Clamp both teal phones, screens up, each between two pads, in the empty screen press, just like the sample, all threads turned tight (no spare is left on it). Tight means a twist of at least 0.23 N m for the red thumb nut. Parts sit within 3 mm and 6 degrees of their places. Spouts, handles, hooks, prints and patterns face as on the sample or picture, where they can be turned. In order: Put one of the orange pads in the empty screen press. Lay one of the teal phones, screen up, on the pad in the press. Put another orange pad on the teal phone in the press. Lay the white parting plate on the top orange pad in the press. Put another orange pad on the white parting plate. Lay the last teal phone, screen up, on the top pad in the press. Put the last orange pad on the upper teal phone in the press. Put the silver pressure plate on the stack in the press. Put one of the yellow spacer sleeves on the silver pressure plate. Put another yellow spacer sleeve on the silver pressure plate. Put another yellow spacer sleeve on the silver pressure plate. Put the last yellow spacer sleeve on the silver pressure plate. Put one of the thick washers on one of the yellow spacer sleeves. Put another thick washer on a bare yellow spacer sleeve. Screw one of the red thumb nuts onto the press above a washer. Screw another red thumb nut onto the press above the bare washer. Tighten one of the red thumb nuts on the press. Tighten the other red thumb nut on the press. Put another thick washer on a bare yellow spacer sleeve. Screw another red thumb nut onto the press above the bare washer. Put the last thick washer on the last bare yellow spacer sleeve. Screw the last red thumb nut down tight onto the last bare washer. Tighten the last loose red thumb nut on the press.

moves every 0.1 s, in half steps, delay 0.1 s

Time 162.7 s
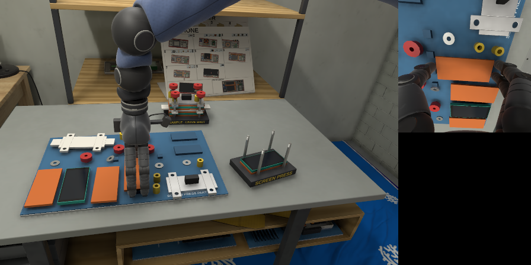C531 R468620399500600500521500402128t500424677i515575678m485575678e559481430

Rt500502499i500501500
Rt500499500i500497501m500497501
Rt500503501i500494501m500494501
hold
Rt500504501i500494501m500494501
Rm500494501
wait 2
R498492499
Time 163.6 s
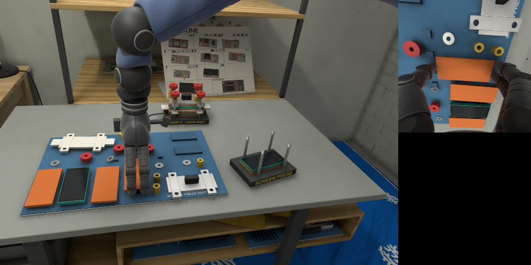C531 R468620399500600500521500402125t500426677i515573678m485573678e559481430

R498484499
R499466497t500505501i500494501m500494501e503478495
R502446497t500506501
R502418497t500508501i500494501m500494501
R508402498501504498500t500509501i500493501m500493501
